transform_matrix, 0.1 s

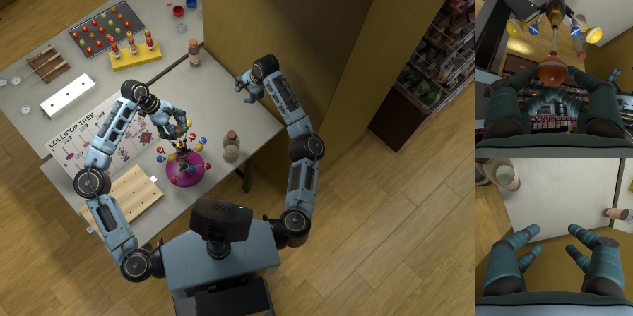R 641 -237 271, 17 22 -96, 90 36 24, 40, tips 18 -28 131, 19 28 131, -19 27 131, -19 -28 131. L 492 29 377, -34 -51 -79, 85 -52 -3, 34, tips 19 23 130, 19 -27 131, -19 -5 124, -19 5 124. Base. Camera -233 55 1897, 36 -11 -93, -24 -97 3
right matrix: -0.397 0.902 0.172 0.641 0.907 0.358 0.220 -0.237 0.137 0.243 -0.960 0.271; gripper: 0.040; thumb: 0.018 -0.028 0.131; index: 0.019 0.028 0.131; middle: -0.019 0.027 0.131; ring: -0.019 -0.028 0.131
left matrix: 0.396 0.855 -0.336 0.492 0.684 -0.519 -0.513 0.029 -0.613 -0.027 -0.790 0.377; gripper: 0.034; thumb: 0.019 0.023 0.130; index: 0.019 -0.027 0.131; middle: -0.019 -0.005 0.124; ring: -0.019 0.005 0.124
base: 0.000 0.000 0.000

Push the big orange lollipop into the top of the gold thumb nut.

right matrix: -0.397 0.902 0.172 0.641 0.908 0.358 0.220 -0.237 0.137 0.243 -0.960 0.271; thumb: 0.018 -0.029 0.131; ring: -0.019 -0.027 0.131
left matrix: 0.380 0.854 -0.356 0.494 0.677 -0.519 -0.521 0.028 -0.630 -0.044 -0.775 0.371; gripper: 0.020; thumb: 0.019 -0.007 0.116; index: 0.018 0.022 0.100; middle: -0.019 0.018 0.107; ring: -0.019 -0.019 0.108
